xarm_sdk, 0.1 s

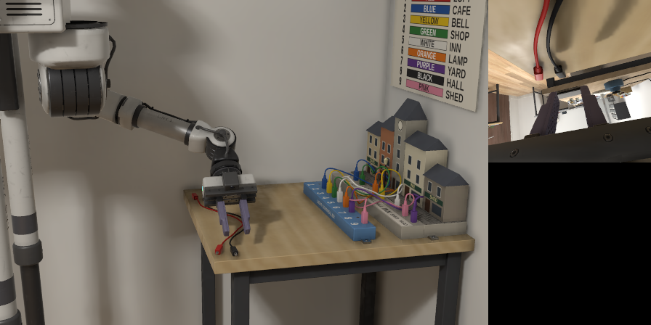R 543 71 51, 1 -79 -61, 100 0 2, 32. Base. Camera 318 -1146 517, 19 95 -25, 98 -19 0
arm.set_servo_cartesian([542.6, 71.3, 51.4, 177.7, 52.6, 87.9])
arm.set_gripper_position(249)
base.move(0.0, 0.0, 0.0)

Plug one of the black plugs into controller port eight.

arm.set_servo_cartesian([536.2, 68.9, 43.2, 180.4, 53.7, 90.9])
